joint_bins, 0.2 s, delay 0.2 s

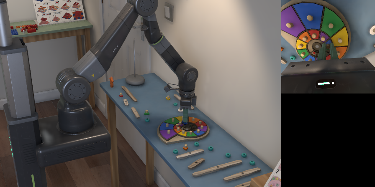R joints -1 52 90 1 38 32, 549 -58 44, 0 1 -100, 52 85 0, 11. Torso joints 481. Base. Camera -278 -1510 981, 35 83 -44, 92 -39 -2

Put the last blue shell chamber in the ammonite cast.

127 130 128 125 127 131 48 128 128 128 128
